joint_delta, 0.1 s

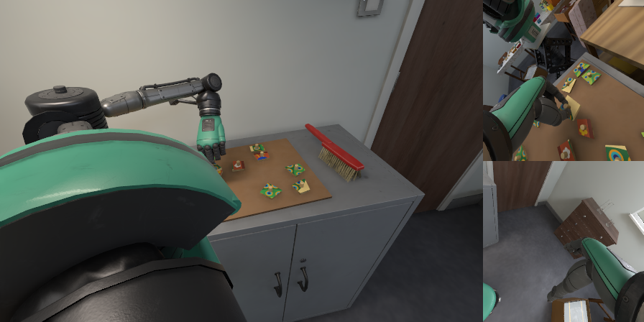R joints 108 96 -58 138 -82 94 -138, 320 -301 1205, 0 0 -100, 100 0 0, 96, tips 15 -12 123, 21 106 124, 4 106 125, -13 107 122, -28 104 102. L joints 83 106 -86 88 119 -110 -135, 219 557 991, 0 0 -100, 49 87 0, 1, tips 15 -34 124, 16 -56 126, 6 -44 67, -9 -41 59, -21 -41 53. Torso joints 289. Base. Head 60 35. Camera 79 76 1358, 36 71 -60, 86 -50 -7

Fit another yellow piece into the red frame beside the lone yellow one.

R500501500500500499499500t500500500i500500500r500500500 L496511495441546543580499t500494498i501506498m500500500r500500501l500500500 B500500500 E500500
